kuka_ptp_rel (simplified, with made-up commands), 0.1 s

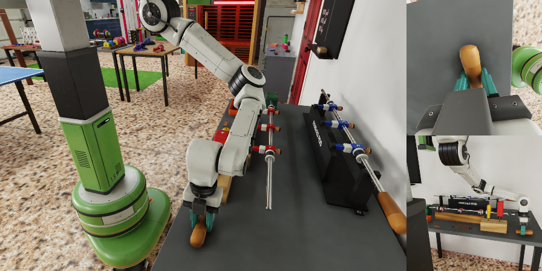R joints 3 59 101 86 -59 -75 -4, 583 -381 839, 0 -6 -100, -100 1 0, 31. Torso joints 544. Base. Camera 693 -782 1366, -23 83 -50, 96 26 0

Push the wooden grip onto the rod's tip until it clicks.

PTP_REL {A1 -0.10, A2 0.32, A3 -0.24, A4 0.56, A5 -0.22, A6 -0.47, A7 -0.20}
GRIP(20.3)
